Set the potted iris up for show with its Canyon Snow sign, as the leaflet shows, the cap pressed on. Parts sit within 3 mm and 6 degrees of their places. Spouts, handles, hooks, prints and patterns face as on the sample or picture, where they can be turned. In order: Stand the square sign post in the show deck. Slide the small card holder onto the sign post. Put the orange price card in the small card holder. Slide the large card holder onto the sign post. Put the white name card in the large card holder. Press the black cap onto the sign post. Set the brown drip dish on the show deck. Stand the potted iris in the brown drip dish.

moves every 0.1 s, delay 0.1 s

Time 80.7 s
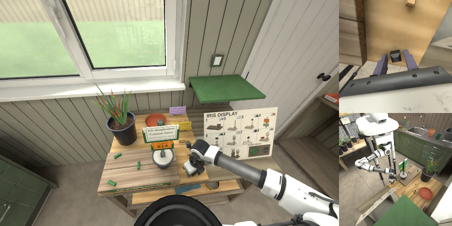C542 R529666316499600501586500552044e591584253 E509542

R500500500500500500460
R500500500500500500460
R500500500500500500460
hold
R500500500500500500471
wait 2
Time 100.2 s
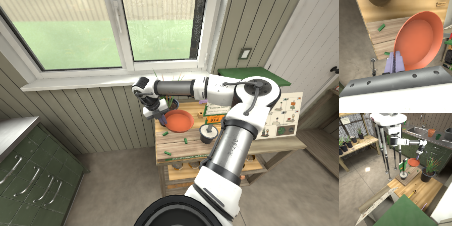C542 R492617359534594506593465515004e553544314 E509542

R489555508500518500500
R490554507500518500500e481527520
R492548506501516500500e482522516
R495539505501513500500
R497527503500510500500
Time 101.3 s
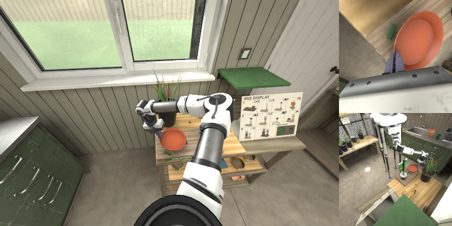C542 R487651364534594492591465478004e542565328 E509542

hold
R500503500499500499500
R501507501
R501510501499500499500
R501510500
R501509500
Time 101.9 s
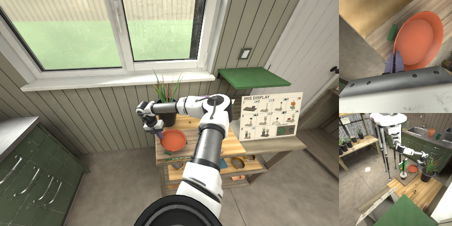C542 R487655364535593491591464479004e541566328 E509542

R500508500500500500514
hold
hold
hold
hold
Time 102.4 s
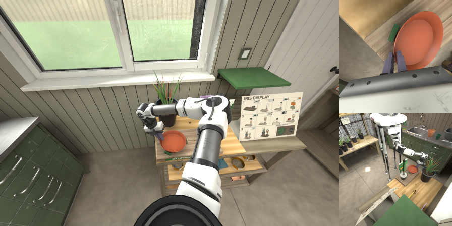C542 R487657364535593491591464479017e540568329 E509542

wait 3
R498495501
R496488502
R492478504500498499500
R488470508499495497513
R485463519499489495500
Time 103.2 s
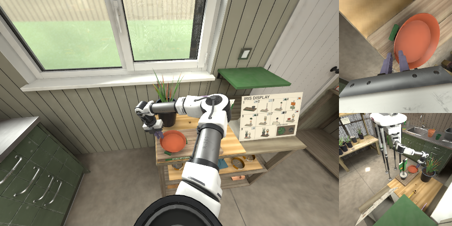C542 R485652365536593491591463480018e539565329 E509542

R483460531499484494500
R481460537500482493500
R480461539501481492500
R480462541501480491500
R480463541502479491500
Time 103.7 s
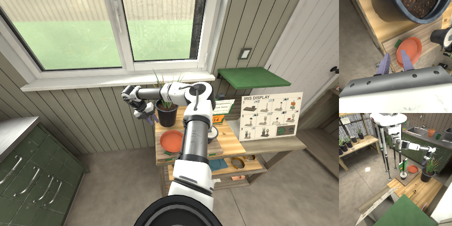C542 R476632381547588502588453505031e523556333 E509542

R483467538503479492500
R487473534503480492500
R493483524503483494500
R497492514502488496500
R501498506502494498500
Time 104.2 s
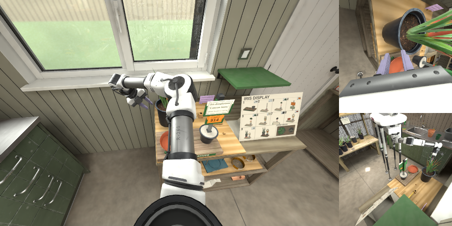C542 R469617399555580524574440532031e509551334 E509542

hold
hold
hold
R503502502
R507505503
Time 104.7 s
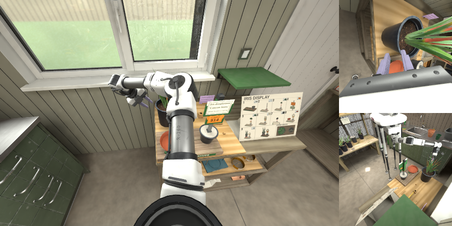C542 R469616401555579528571438535031e510550333 E509542

R513510506
R517513508
R518515508499500502500
R517516507498500504500
R514517506496500507500
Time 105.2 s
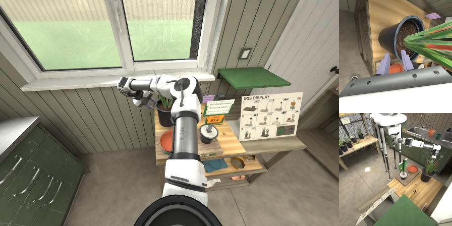C542 R476622404553580527572440535031e514552334 E509542

R510517505495500510500
R507516503494500513500
R505513502494500514500
R503510502494500511500
R502507501496500508500
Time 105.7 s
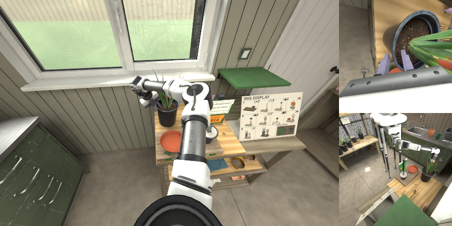C542 R481630406536591519582460540031e523558333 E509542

hold
R500501500
hold
R500500500500500500469
hold
hold
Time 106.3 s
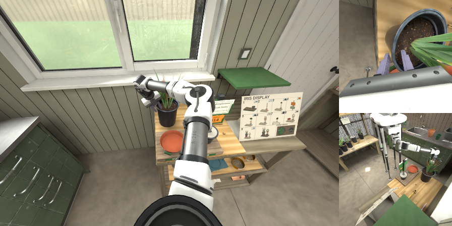C542 R481631406531594516584465541031e526560333 E509542

hold
hold
R500500500500500500500
hold
hold
R502498501500501501500
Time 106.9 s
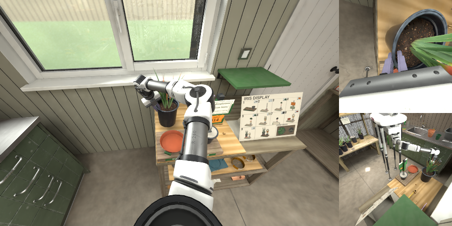C542 R481631406531594516584465542012e526560333 E509542

R504497502499501503500
R508493503498501505500
R511489504497501507500
R515486506495501510500
R517483508495501511500
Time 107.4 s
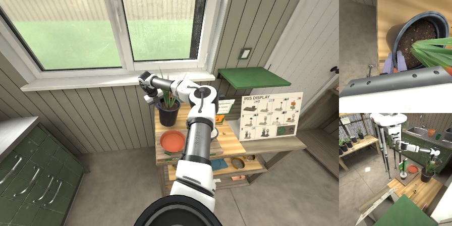C542 R484629407523597512586474543011e529560332 E509542

R520483509494501512500
R522483510493500512500
R521481510494500512500
R519479509495500510500
R513474505498500504500
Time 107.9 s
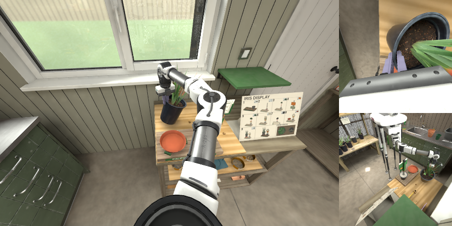C542 R495622412497600499590503544010e535563330 E509542

R506468500501499499500
R503467489502497498500
R505472478501495499500
R508478469500494499500
R508480464500494498500
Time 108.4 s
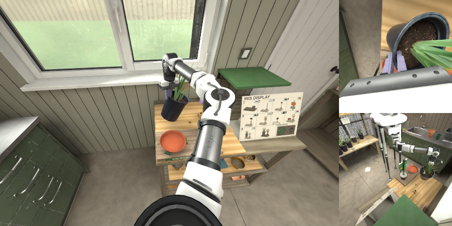C542 R498610407494600498587506549010e539559327 E509542

R507480462501494498500
R507481462501494498500
R508483462501493499500
R508484461501493499500
R507486460501493498500
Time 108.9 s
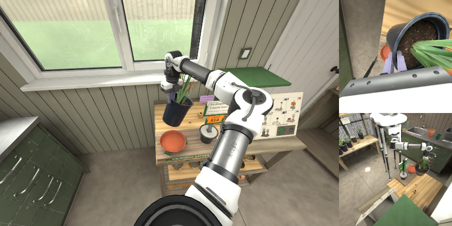C542 R502603388494600497581506559010e555553315 E509542

R507487460501493498500
R507491460501493499500
R506493461501494499500
R505496467501494498500
R504499474501495498500
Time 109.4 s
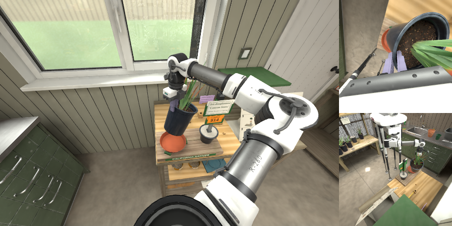C542 R505600367495600497573506568010e567549302 E509542

R502501483501496499500
R501501491501497499500
R501499497
hold
hold
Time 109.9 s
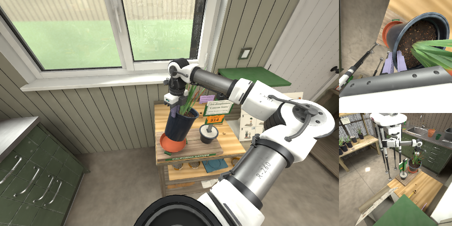C542 R506603361495600496569506572010e571550297 E509542

hold
hold
R500494499
hold
R501494499
R501494500
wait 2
R499498498
